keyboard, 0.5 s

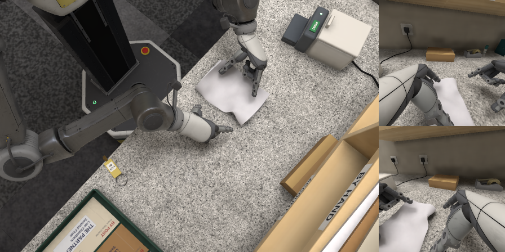R 69 885 231, 40 81 43, 76 -2 -65, 68, tips 9 -7 133, 16 109 135, 7 47 80, -11 44 72. L 142 878 340, -36 79 -50, -83 -3 56, 71, tips 9 9 133, 16 -110 135, 7 -47 80, -11 -44 71. Camera 953, -1 97 23, 100 1 0

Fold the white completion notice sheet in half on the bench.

R> x1 L> a5 f2 w5
